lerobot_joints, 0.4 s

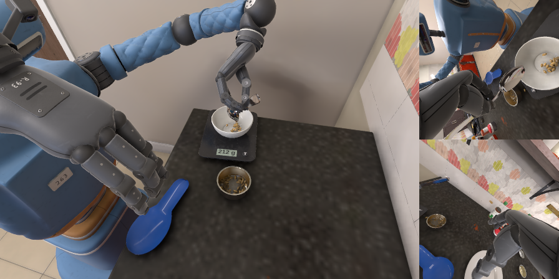R joints 152 30 -86 94 98 -97 65, 540 -113 328, 0 0 -100, 100 0 0, 96, tips 17 -13 122, 29 106 124, 6 107 125, -18 107 121. L joints 121 47 -80 75 138 -89 -130, 623 205 192, 48 -54 -69, 84 51 19, 0, tips 17 -41 123, 24 -53 124, 6 -53 124, -13 -53 119. Torso joints 148. Camera 720 -222 549, -28 62 -74, 94 34 -6
{"right_j1.pos": 152.3, "right_j2.pos": 29.6, "right_j3.pos": -86.4, "right_j4.pos": 93.6, "right_j5.pos": 97.8, "right_j6.pos": -97.2, "right_j7.pos": 64.6, "right_grip.pos": 100, "right_thumb_x.pos": 16.8, "right_thumb_y.pos": -12.7, "right_thumb_z.pos": 121.9, "right_index_x.pos": 29.1, "right_index_y.pos": 105.9, "right_index_z.pos": 123.5, "right_middle_x.pos": 5.6, "right_middle_y.pos": 107.0, "right_middle_z.pos": 124.6, "right_ring_x.pos": -18.0, "right_ring_y.pos": 106.8, "right_ring_z.pos": 121.1, "left_j1.pos": 120.6, "left_j2.pos": 46.5, "left_j3.pos": -80.3, "left_j4.pos": 75.2, "left_j5.pos": 138.5, "left_j6.pos": -89.5, "left_j7.pos": -129.8, "left_grip.pos": 0, "left_thumb_x.pos": 16.8, "left_thumb_y.pos": -40.6, "left_thumb_z.pos": 123.0, "left_index_x.pos": 24.1, "left_index_y.pos": -53.4, "left_index_z.pos": 124.4, "left_middle_x.pos": 5.6, "left_middle_y.pos": -53.1, "left_middle_z.pos": 124.0, "left_ring_x.pos": -13.1, "left_ring_y.pos": -52.7, "left_ring_z.pos": 119.5, "t1.pos": 147.9}

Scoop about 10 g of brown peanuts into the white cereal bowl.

{"right_j1.pos": 152.2, "right_j2.pos": 29.6, "right_j3.pos": -86.4, "right_j4.pos": 93.6, "right_j5.pos": 97.8, "right_j6.pos": -97.2, "right_j7.pos": 64.6, "right_grip.pos": 100, "right_thumb_x.pos": 16.8, "right_thumb_y.pos": -12.7, "right_thumb_z.pos": 121.9, "right_index_x.pos": 29.1, "right_index_y.pos": 105.9, "right_index_z.pos": 123.5, "right_middle_x.pos": 5.6, "right_middle_y.pos": 107.0, "right_middle_z.pos": 124.6, "right_ring_x.pos": -18.0, "right_ring_y.pos": 106.8, "right_ring_z.pos": 121.1, "left_j1.pos": 120.4, "left_j2.pos": 53.2, "left_j3.pos": -80.1, "left_j4.pos": 101.1, "left_j5.pos": 121.4, "left_j6.pos": -54.9, "left_j7.pos": -111.4, "left_grip.pos": 0, "left_thumb_x.pos": 19.3, "left_thumb_y.pos": -67.6, "left_thumb_z.pos": 110.0, "left_index_x.pos": 22.1, "left_index_y.pos": -34.4, "left_index_z.pos": 115.2, "left_middle_x.pos": 5.6, "left_middle_y.pos": -45.1, "left_middle_z.pos": 120.1, "left_ring_x.pos": -13.0, "left_ring_y.pos": -49.8, "left_ring_z.pos": 118.3, "t1.pos": 147.8}
